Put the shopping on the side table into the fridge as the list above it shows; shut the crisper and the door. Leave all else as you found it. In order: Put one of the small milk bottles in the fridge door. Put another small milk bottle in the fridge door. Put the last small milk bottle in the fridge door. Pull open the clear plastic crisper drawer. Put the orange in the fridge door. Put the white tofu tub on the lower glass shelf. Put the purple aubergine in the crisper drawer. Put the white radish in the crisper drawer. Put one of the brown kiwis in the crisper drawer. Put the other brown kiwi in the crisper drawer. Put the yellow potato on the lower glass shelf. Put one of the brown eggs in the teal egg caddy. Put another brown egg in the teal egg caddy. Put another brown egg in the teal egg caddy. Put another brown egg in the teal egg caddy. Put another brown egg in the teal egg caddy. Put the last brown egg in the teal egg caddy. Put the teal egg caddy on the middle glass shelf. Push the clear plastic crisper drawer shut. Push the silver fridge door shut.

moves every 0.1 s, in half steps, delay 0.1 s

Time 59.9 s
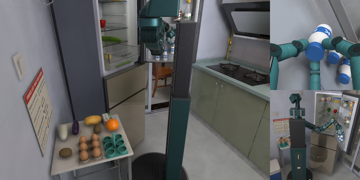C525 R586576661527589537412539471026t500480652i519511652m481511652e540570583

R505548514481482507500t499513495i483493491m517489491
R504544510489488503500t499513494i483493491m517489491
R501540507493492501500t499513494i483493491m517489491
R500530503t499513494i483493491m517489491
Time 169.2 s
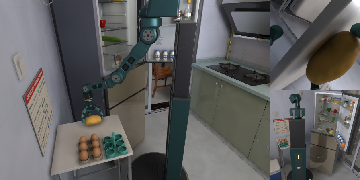C525 R421678501529561426537422450122t500435653i560535652m437537652e469601520

Rm521488502
hold
hold
hold
hold
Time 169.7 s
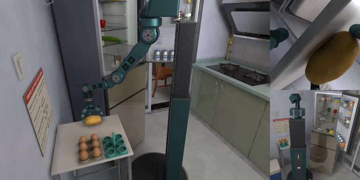C525 R421678501529561426537422450114t500444654i559534653m437536652e469601520

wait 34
R500500500
R496492504499502501500
R490484510499504501500
R485474514500508500500
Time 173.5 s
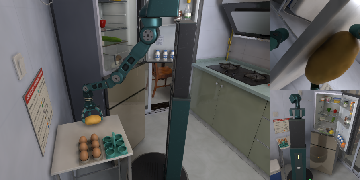C525 R420677501528561426536422450114t500444654i559534653m438536652e469601520

R485472517500510500500
R491480511
R497492503
hold
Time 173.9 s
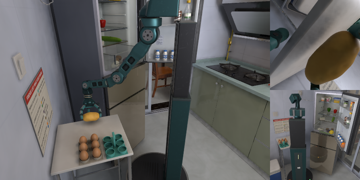C525 R418673504524561424534422448114t500444654i559534653m438536652e470602522

hold
hold
hold
R490474512497508500500
R478448526497518500500
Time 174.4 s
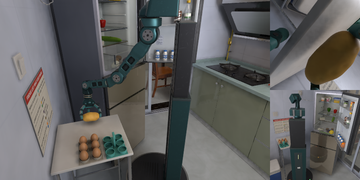C525 R417672504524561424534422448114t500444654i559534653m438536653e470602522

R471426536496526501500
R471412539494532503500
R471404542494536505500
R475402540494536508500
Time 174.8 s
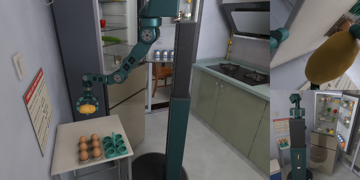C525 R411658510509559420525421444114t500444654i559534653m438536652e472603525

R479402539493536510500
R482402539493536510500
R488404539493536513500
R490406539492534515500
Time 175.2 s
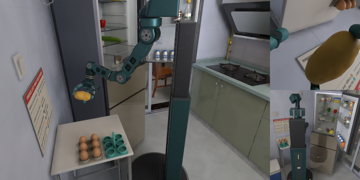C525 R405637519482556419514420442114t500444654i559534653m438536652e477605528

R498408538492532518500
R502408540491532520500
R507410540488530522500
R512410541487528524500
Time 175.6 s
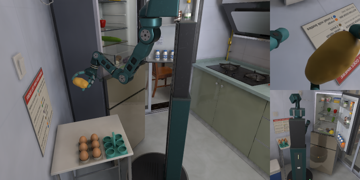C525 R404616528455547424510418443113t500444654i559534653m438536653e481606531

R519410543487526524500
R526408545485526525500
R534408545487524526500
R541410544487522526500
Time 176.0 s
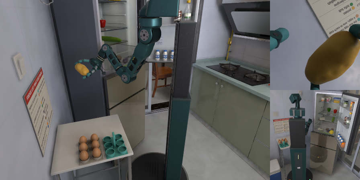C525 R407596538432530433513415449113t500444654i559534653m438536653e486607536

R548414545488522525500
R554416545491522525500
R560420546495520524500
R567426547499522523500
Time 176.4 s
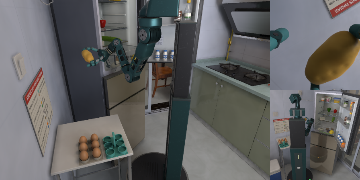C525 R417577548418511444521415452113t500444654i559534653m438536653e493608541

R571432552504524521500
R573440554505526517500
R572448561505530514500
R569458570504534510500
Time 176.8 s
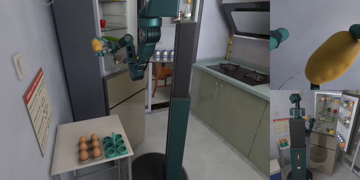C525 R431562560408499461524419446113t500444654i559534653m438536653e501607547

R560466578501538507500
R549472583497538506500
R539478587490538504500
R531482589486536505500
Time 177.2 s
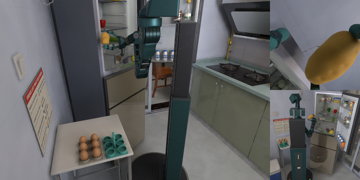C525 R445554577401494487513421440113t500444654i559534653m438536653e509606552

R526486588480534505500
R520486588477532505500
R513490587474530505500
R509494585473526506500
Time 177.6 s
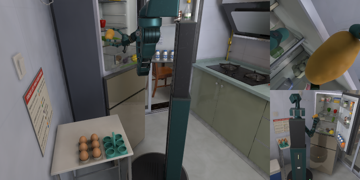C525 R451550600402490516501412452113t500444654i559534653m438536653e511601559

R502502584470524506500
R498508585467522503500
R493518586466518502500
R489530587466516499500
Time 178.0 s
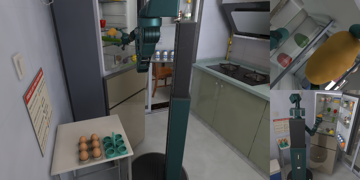C525 R451551619407493535497403474113t500444654i559534653m438536653e510596565

R483542590470514495500
R476548591476510489500
R471550585485504487500
R468544577493500484500
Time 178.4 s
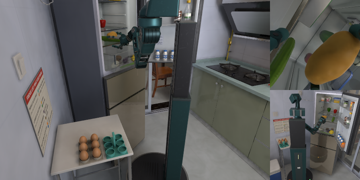C525 R448560637410504543493400493113t500444654i559534653m438536653e507591570

R471536563499500484500
R477528549503498486500
R482522533506498489500
R485514525506498492500
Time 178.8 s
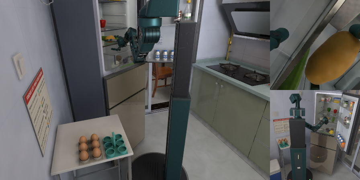C525 R442569652410515542482402496113t500444654i559534653m438536653e503583576

R488512519504498493500
R491508514503500494500
hold
R501502501499500499500
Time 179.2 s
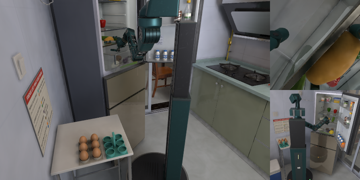C525 R439572656411518541477403492114t500444654i559534653m438536653e501580577

R501502501
hold
hold
hold
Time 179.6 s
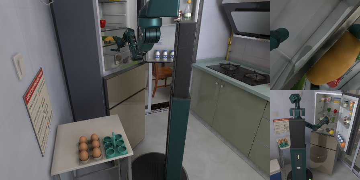C525 R439572656411519541477403493114t500444654i559534653m438536653e501579578

hold
hold
hold
hold
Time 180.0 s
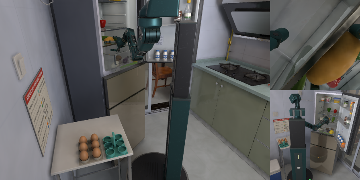C525 R439572656411519541477403493114t500444654i559534653m438536653e501579578

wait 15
Rt500494500i488493501m513492502
Rt500484500i500500502m502499502
Rt500479499i507504500m496502500
Ri508505500m495503500
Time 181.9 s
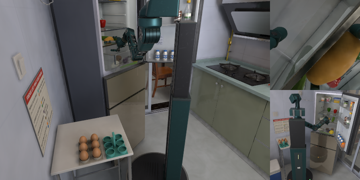C525 R439572656411519541476403493122t500434654i561535653m437536653e501579578

Ri507504499m495503499
Ri503502499m498501499
hold
hold
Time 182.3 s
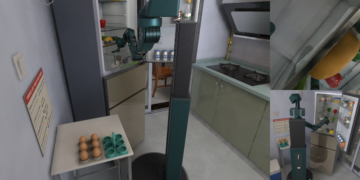C525 R439572657411519541476403493139t500423653i568539653m432539652e501579578

hold
R504500499
R520496489
R539490480
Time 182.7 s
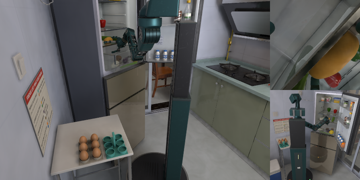C525 R440572656411519541476403493139t500423653i567539652m433539652e501580578

R549478467503504503500
R551462455504506507500t500503499i496498500m504498500
R541444442507508513500t500509499i492495500m509495500
R526432429512508516500t500512500i489494500m511493500
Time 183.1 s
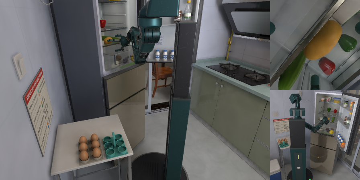C525 R450566648412515545480402492134t500424652i565538652m435538652e506585575

R512434417521502513500t500510500i489494500m511494500
R505444410528496509500t500506500i489494500m511493500
R501458405534490504500t500504500i489494500m511493500
R500468404535486500500t500505500i489494500m511493500
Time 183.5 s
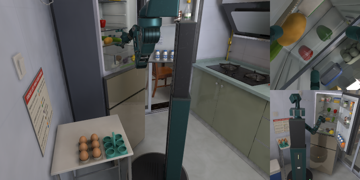C525 R453552630411500546487404476106t500436652i552530652m448530652e508592569

R497480404535482497500t500507500i489494500m511494500
R493492405533480494500t500509500i489494500m511494500
R487504408529476492500t500509500i490494500m510494500
R483512412524472491500t500509500i490494500m509495500
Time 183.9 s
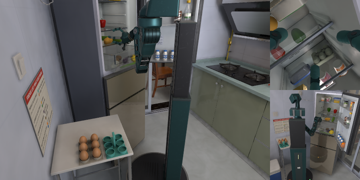C525 R452549609406493534489414451081t500445652i540523652m461522652e509599561

R480520417521468491500t500510500i496498500m504498500
R480524423516466491500t500512500i496498500m503498500
R477526429513464490500t500512500
R474526431513464490500t500501500i495497500m504497500
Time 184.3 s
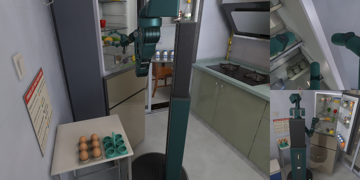C525 R447554589400497507498423436061t500459652i533519652m468519652e509605554

R472524433514464492500t500504499i489494498m510494498
R471522431514464492500t500501500i499500500m500500501
R469522430514464492500t500508499i496498499m504498499
R467524430516466493500t500502501i505503501m495503501
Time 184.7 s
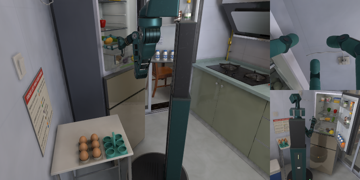C525 R442559575401503483510429430051t500462652i527516652m472516652e507606551

R465526428516466493500
R465528428514466492500
R467532430514464492500
R467538430513464490500
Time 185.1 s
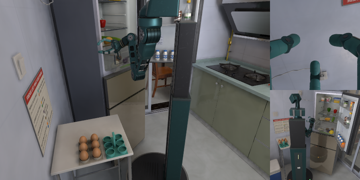C525 R433566556411513456527437427056t500463653i531518652m469518652e501608545

R467542427513466490500
R468544426510466490500
R470548424510466490500
R472550424512464489500
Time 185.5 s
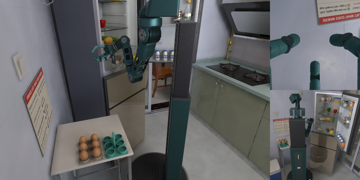C525 R427576540427523436541441431056t500463653i531518652m469518652e496610538

R475552421510464488500
R475554419510466488500
R477558417510468488500
R480560417512468486500
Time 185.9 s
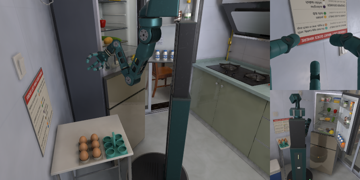C525 R423587524445533423552442438056t500463653i531518652m469518652e493611533

R483560415513468485500
R486560412513468485500
R490560413515470483500
R493562413516472482500
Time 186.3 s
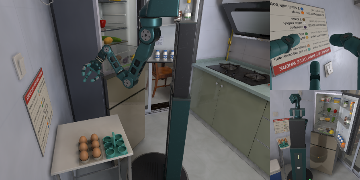C525 R420600505470546416560441446056t500463653i531518652m469518652e489611524

R497562412516474482500
R501562411519474482500
R505560410523476484500
R508560410524478485500
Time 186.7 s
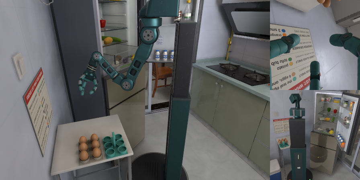C525 R420614485494559420562439451056t500463653i531518652m469518652e485611515

R512560411524478485500
R515560411527478488500
R519558413530480491500
R522556413531482492500
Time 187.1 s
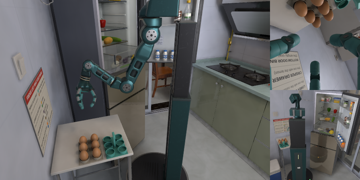C525 R424628466514574434565443450056t500463653i531518652m469518652e483610505

R526554414533482497500
R529550417532482502500
R531548422534482507500
R532544423531482509500
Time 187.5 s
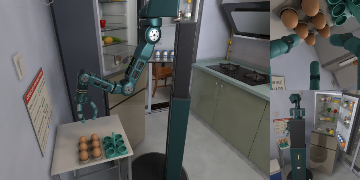C525 R430640449523587457571455446056t500463653i531518652m469518652e483609492

R533540427529482514500
R534536432529482516500
R537534435526482519500
R536530439523480522500
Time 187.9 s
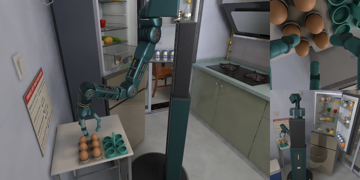C525 R438650432516597483584478450056t500463653i531518652m469518652e489607478

R534526446519480520500
R531520454515484519500
R525516465512486516500
R518512475510490513500
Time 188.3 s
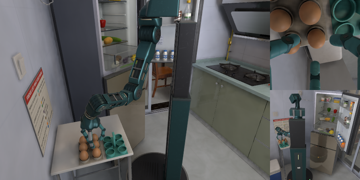C525 R444655422503600498592496460056t500463653i531518652m469518652e495606471

R509506489504494507500
hold
R500500500
hold
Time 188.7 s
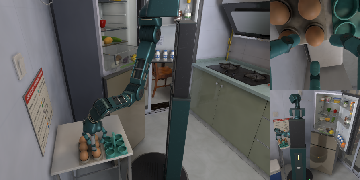C525 R445656421500600500593500462056t500463653i531518652m469518652e496606470

R500504500
R500524500
R501544501
R501546501
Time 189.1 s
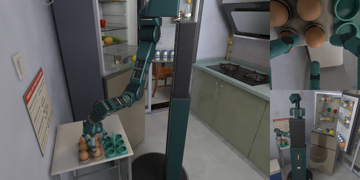C525 R445661421500600500593500462056t500463653i531518652m469518652e496607470

R500540500t500504499i497498500m503498500
R500532500t500506499i496498500m504498500
R500522500t500506500i496498500m504498500
R500510500t500504500i496498500m504498500
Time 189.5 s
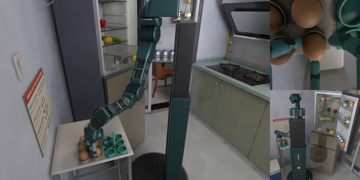C525 R445668421500600500593500462049t500468652i529516652m471517652e496607471

Rt500504500i496498500m504498500
R500500500t500505500i496498500m504498500
Rt500505500i496498500m504498500
Rt500505500i496498500m504498500
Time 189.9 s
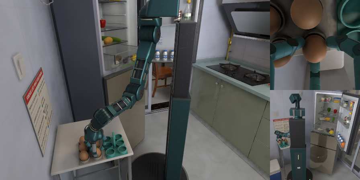C525 R445668421500600499593500462040t500473652i524514652m475514652e496607470

Rt500499500i496498500m500500499
Rt500503499i497498499m504498499
Rt500508497i491495496m510494496
Rt500512495i488493494m514492494
Rt500510496i490494495m511493495
R500496500t500509497
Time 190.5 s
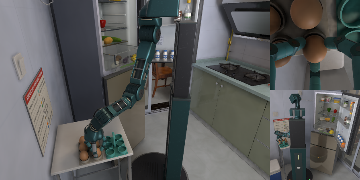C525 R445668421500600499593500462036t500474652i522513652m476514652e496607471

R500484500
R501468504
R504454513501498501500
R508444523503496503500m511493496
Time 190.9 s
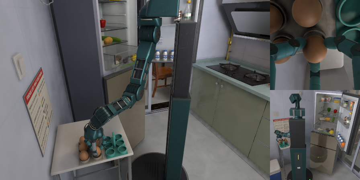C525 R445665421500600499593500462035t500474652i522513652m477514652e497607471

R516438543504494504500t500511496i488493495m513492495
R522438564505492506500t500512495i487492494m514491494
R530446579505492506500i486492494m515491493
R537458586505490506500t500512495m515491493
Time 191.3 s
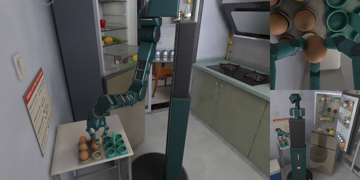C525 R448652430496600502594504466035t500475652i522513652m477514652e501611478

R544476588504488504500
R551494581504488502500
R555516564503488497500
R555534544499486493500
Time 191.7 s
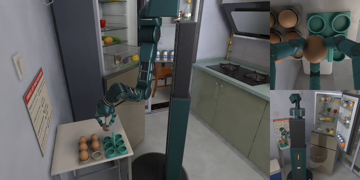C525 R458646448493600504596508474035t500475652i522513652m477513652e510617493

R549552525496488490500
R539562512496492490500
R525560504496494493500t500510496i489493495m512492495
R514550500t500511496i487492494m514491494
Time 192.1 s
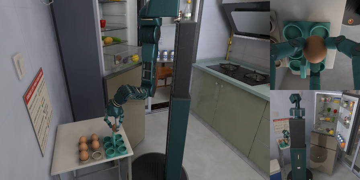C525 R469657455498600502598502483035t500475652i522513652m477513652e518619506

R506540500499500499500t500512495m515490493
R503532500499500499500t500510496i489493495m512492495
R500522500t500508497i491494496m510493496
R500514500m510493496
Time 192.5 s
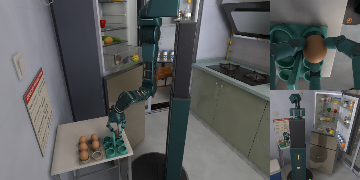C525 R471666455500600500599500484035t500475652i522513652m477513652e520619509

R500508500m510493496
Rm510493496
hold
Rm510493496
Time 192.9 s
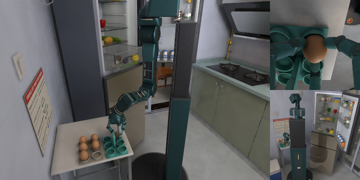C525 R471668455500600500599500484037t500474652i523513652m476514652e520619509

Rt500506498i494496497m507495497
R500500500t500502499i498499499m502498499
Rt500499500i501500500m499500500
Rt500499500i501501500m499501500
R500500500t500498500i502501500m498501500
Rt500498500i502501500m498501500
R500496500t500494500i505503500m495503500
R500478500m496502500
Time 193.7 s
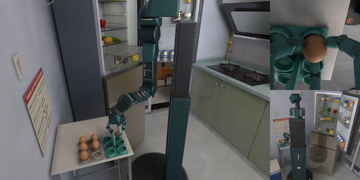C525 R471668455500600500599500484042t500471652i525514652m474515652e520619509

R497456497i504502500
R492436488499500501500t500498500
R482428478497498503500t500497500i503502500m498501500
R468436467496500504500
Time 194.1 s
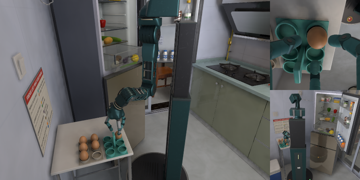C525 R469657453499600499599501484051t500466653i529517652m470517653e519619507

R453452456497502506500
R436478450498504507500
R424502448501506507500
R422518453505506506500
